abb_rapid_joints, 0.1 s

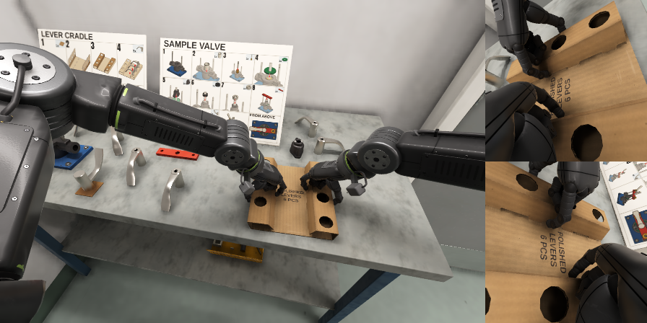R joints 105 41 -118 103 97 -40 1, 513 -104 899, -6 -11 -99, 53 84 -12, 44, tips 11 0 99, 12 77 100, 5 36 62, -8 34 55, -18 33 50. L joints 110 29 -124 108 89 -33 20, 482 30 896, -6 11 -99, -51 85 12, 43, tips 10 -1 100, 12 -76 101, 5 -36 62, -9 -34 55, -18 -33 50. Torso joints 673. Base. Camera 132 16 1348, 71 14 -69, 20 -98 0
T_ROB_R: MoveAbsJ [105.0,41.0,-118.4,103.4,96.8,-39.8,0.7], vmax, fine, tool0;
T_ROB_R: g_MoveTo 43.8;
T_ROB_R: Set_thumb [10.6,0.3,99.2];
T_ROB_R: Set_index [12.1,77.2,99.8];
T_ROB_R: Set_middle [5.5,36.3,62.4];
T_ROB_R: Set_ring [-8.1,33.6,55.2];
T_ROB_R: Set_little [-17.8,32.7,50.2];
T_ROB_L: MoveAbsJ [110.2,28.7,-124.4,107.6,89.5,-33.1,19.7], vmax, fine, tool0;
T_ROB_L: g_MoveTo 42.8;
T_ROB_L: Set_thumb [10.2,-0.5,99.6];
T_ROB_L: Set_index [12.1,-75.7,100.6];
T_ROB_L: Set_middle [5.4,-36.1,61.6];
T_ROB_L: Set_ring [-8.5,-34.1,55.5];
T_ROB_L: Set_little [-17.6,-33.3,50.2];
Set_torso [672.9];
Set_base [0.0,0.0,0.0];

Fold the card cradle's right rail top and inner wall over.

T_ROB_R: MoveAbsJ [104.7,40.6,-118.6,103.0,96.7,-39.7,1.0], vmax, fine, tool0;
T_ROB_R: g_MoveTo 28.8;
T_ROB_R: Set_thumb [15.0,4.3,99.0];
T_ROB_R: Set_index [11.5,75.0,100.0];
T_ROB_R: Set_middle [5.5,36.3,62.5];
T_ROB_R: Set_ring [-8.1,33.6,55.1];
T_ROB_R: Set_little [-17.3,32.7,49.4];
T_ROB_L: MoveAbsJ [109.8,27.4,-124.1,106.7,90.1,-33.6,19.9], vmax, fine, tool0;
T_ROB_L: g_MoveTo 27.7;
T_ROB_L: Set_thumb [12.6,-3.8,99.3];
T_ROB_L: Set_index [12.8,-72.4,100.8];
T_ROB_L: Set_middle [4.8,-36.6,63.2];
T_ROB_L: Set_little [-17.3,-33.4,50.2];
